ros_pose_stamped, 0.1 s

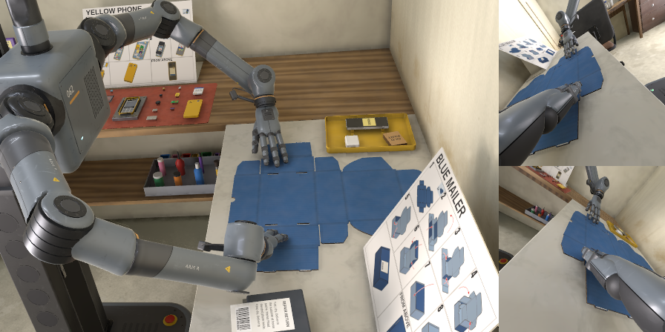R 509 -200 787, -5 4 -100, 24 97 3, 29, tips 58 103 74, 33 142 97, 6 156 98, -22 146 95. L 494 294 787, -7 -5 -100, -29 96 -3, 29, tips 57 -103 74, 33 -142 96, 6 -156 98, -22 -146 95. Base. Camera 660 -1117 1686, -13 82 -55, 99 9 -10
right_pose: {position: {x: 0.5085, y: -0.1996, z: 0.7868}, orientation: {x: -0.122, y: -0.992, z: -0.017, w: 0.028}}
right_gripper: {position: 0.0294}
right_thumb: {thumb_x: 0.0582, thumb_y: 0.1031, thumb_z: 0.0737}
right_index: {index_x: 0.0333, index_y: 0.1423, index_z: 0.0965}
right_middle: {middle_x: 0.0056, middle_y: 0.1556, middle_z: 0.0977}
right_ring: {ring_x: -0.0220, ring_y: 0.1456, ring_z: 0.0954}
left_pose: {position: {x: 0.4937, y: 0.2943, z: 0.7869}, orientation: {x: 0.148, y: -0.988, z: 0.021, w: 0.040}}
left_gripper: {position: 0.0293}
left_thumb: {thumb_x: 0.0574, thumb_y: -0.1033, thumb_z: 0.0737}
left_index: {index_x: 0.0333, index_y: -0.1424, index_z: 0.0965}
left_middle: {middle_x: 0.0056, middle_y: -0.1559, middle_z: 0.0978}
left_ring: {ring_x: -0.0221, ring_y: -0.1462, ring_z: 0.0947}
base: {forward: 0.0000, left: 0.0000, turn_left: 0.000}

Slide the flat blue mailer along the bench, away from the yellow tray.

right_pose: {position: {x: 0.4672, y: -0.2054, z: 0.7848}, orientation: {x: -0.119, y: -0.992, z: -0.007, w: 0.033}}
right_gripper: {position: 0.0268}
right_thumb: {thumb_x: 0.0591, thumb_y: 0.1030, thumb_z: 0.0738}
right_index: {index_x: 0.0329, index_y: 0.1422, index_z: 0.0969}
right_middle: {middle_x: 0.0056, middle_y: 0.1509, middle_z: 0.1033}
right_ring: {ring_x: -0.0220, ring_y: 0.1436, ring_z: 0.0976}
left_pose: {position: {x: 0.4521, y: 0.2900, z: 0.7848}, orientation: {x: 0.145, y: -0.988, z: 0.010, w: 0.045}}
left_gripper: {position: 0.0270}
left_index: {index_x: 0.0329, index_y: -0.1422, index_z: 0.0968}
left_middle: {middle_x: 0.0056, middle_y: -0.1503, middle_z: 0.1044}
left_ring: {ring_x: -0.0221, ring_y: -0.1436, ring_z: 0.0983}
base: {forward: -0.0001, left: 0.0000, turn_left: 0.000}
